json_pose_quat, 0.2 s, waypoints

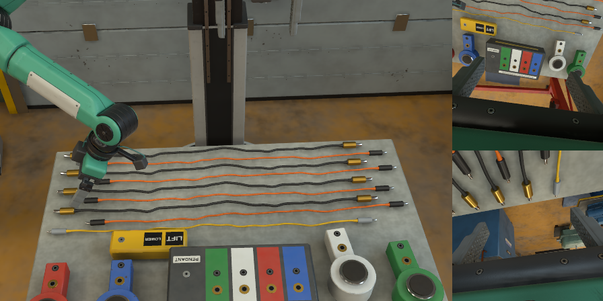R 509 -338 112, 0 -53 -85, 100 0 0, 110. L 550 49 543, 0 0 -100, 0 100 0, 110. Base. Camera 1355 -41 1108, -68 3 -73, 5 100 0
{"right": {"position": [0.509, -0.338, 0.112], "rotation": [0.194, 0.680, 0.680, -0.193], "gripper": 0.110}, "left": {"position": [0.550, 0.049, 0.543], "rotation": [0.001, 0.000, -1.000, -0.001], "gripper": 0.110}, "base": [0.000, 0.000, 0.000]}

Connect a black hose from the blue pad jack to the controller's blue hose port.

{"right": {"position": [0.509, -0.340, 0.110], "gripper": 0.089}, "left": {"position": [0.548, 0.056, 0.530], "rotation": [-0.007, 0.022, -1.000, -0.005], "gripper": 0.089}}
